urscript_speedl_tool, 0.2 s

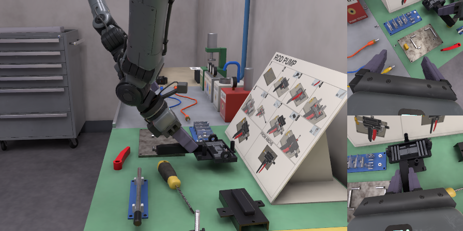R 41 331 786, 65 75 12, 18 0 -98, 22. L -96 256 1074, 53 76 -37, -58 0 -82, 94. Base. Camera 388, 0 31 95, 100 0 0

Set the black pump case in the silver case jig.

speedl(in_tool([-0.050, -0.138, -0.104, -0.04, 0.03, 0.07]), a=5) # right
rq_move(255) # right
speedl(in_tool([0.000, 0.000, 0.000, 0.00, 0.00, 0.00]), a=5) # left
rq_move(0) # left
set_base([0.000, 0.000, 0.00])
